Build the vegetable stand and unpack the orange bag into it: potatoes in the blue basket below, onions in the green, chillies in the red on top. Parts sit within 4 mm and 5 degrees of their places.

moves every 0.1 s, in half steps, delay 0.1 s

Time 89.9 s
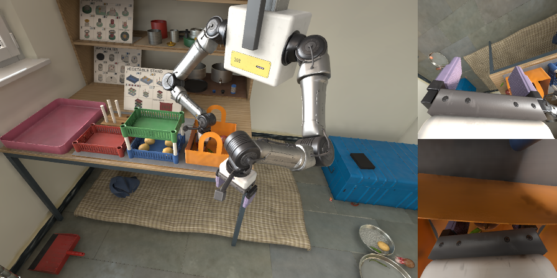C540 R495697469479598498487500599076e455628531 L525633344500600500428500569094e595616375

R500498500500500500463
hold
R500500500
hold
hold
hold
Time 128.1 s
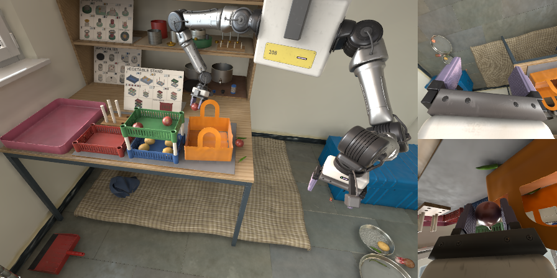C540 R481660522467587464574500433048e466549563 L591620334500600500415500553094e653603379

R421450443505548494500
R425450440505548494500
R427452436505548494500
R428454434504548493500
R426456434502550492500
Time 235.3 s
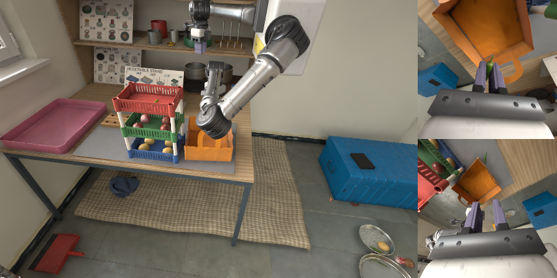C540 R495580516500600500552500586024e492543597 L507627477500600500421500561010e505598397

L412432474500470500500e461426476
L412436474500472500500e467426477
L411438473499472502500e472434479
L406442473499472502500
L403452474500472500500
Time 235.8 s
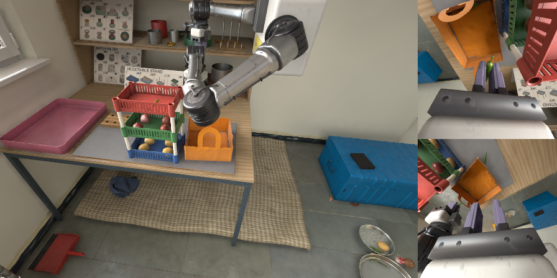C540 R495580516500600500552500586024e492543597 L486612471500600500408500540010e497581391

L399470474500472500500
L396490475500472500500
L400520476500476500500
L412546480499480502500
L442566486499488502500
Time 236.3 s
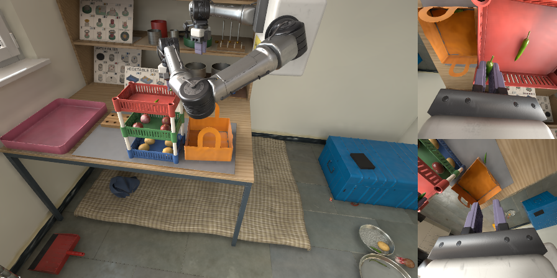C540 R495580516500600500552500586024e492543597 L459609464501600500401501517010e495578393

L473572495e506518505
L494562499e507518504
L498544499
L502524501
hold
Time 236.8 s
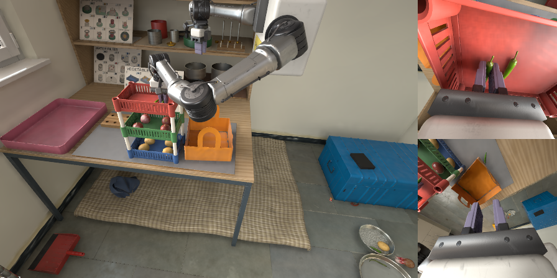C540 R495580516500600500552500586024e492543597 L454624463500600500401500514010e497582394

hold
hold
L500500500500500500514
hold
hold
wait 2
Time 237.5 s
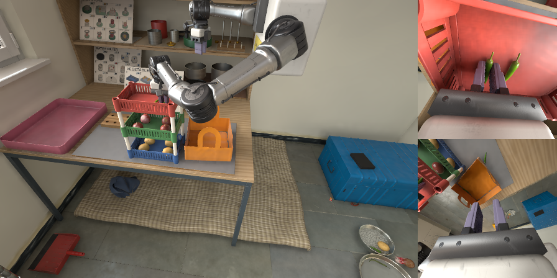C540 R495580516500600500552500586024e492542597 L454624463500600500401500514024e497582394

hold
hold
hold
hold
L500478500
L500452496
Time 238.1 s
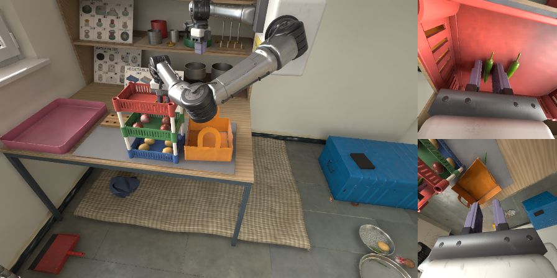C540 R495580516500600500552500586024e492543597 L454624463500600500401500514024e496582394

L498428477
L498420454
L498422429
L498434411
L498456398e539464428
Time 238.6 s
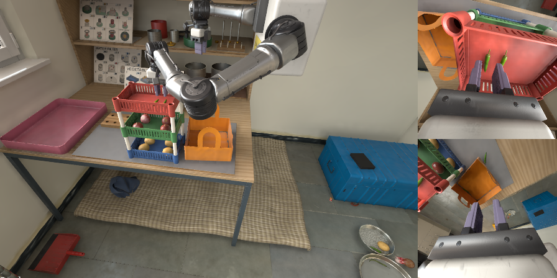C540 R495580516500600500552500586024e492543597 L453604449500600500401500514024e499573383

L497480391e548472428
L498508389e554484433
R500500500 L499530392e557494439
L498546402e551500452
L498550414
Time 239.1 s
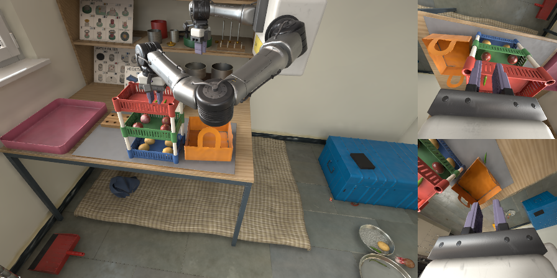C540 R495580516500600500552500586024e492542597 L453605424500600500401500514024e512569367

L498546432
L499536448
L498520472
L500506491
L500500500
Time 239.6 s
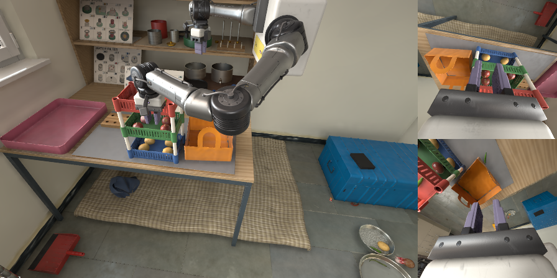C540 R495580516500600500552500586024e492542597 L452614410500600500401500514024e518570362

hold
B502500500
L500500500 B510499500
R498500499 B525498499
B538496499
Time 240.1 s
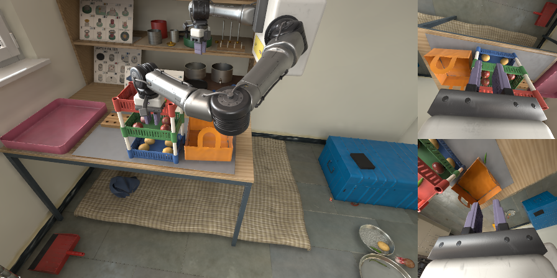C540 R491581516500600500552500586024e488542598 L449614411500600500401500514024e514570362

B542495498
B535497499
B519499499
hold
hold
